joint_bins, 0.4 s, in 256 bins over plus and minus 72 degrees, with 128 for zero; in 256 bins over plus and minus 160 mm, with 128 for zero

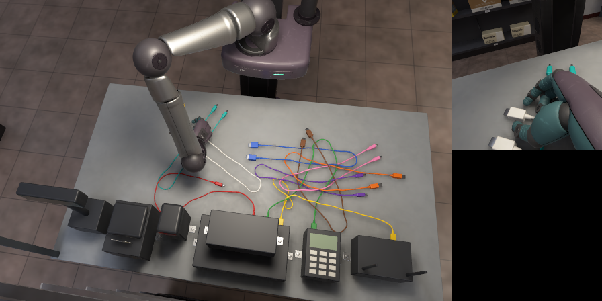R joints 44 78 30 93 125 -87 67, 277 -216 813, -39 -59 -71, -86 51 5, 16, tips 17 25 124, 15 70 125, 6 43 74, -10 40 66, -21 39 60. Torso joints 756. Base. Camera 834 95 1950, -38 -13 -91, -17 98 -7

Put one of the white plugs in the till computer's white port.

128 128 128 128 128 128 128 19 129 133 128 128 123 128 128 128 128 128 128 128 128 128 128 128 128 128 128
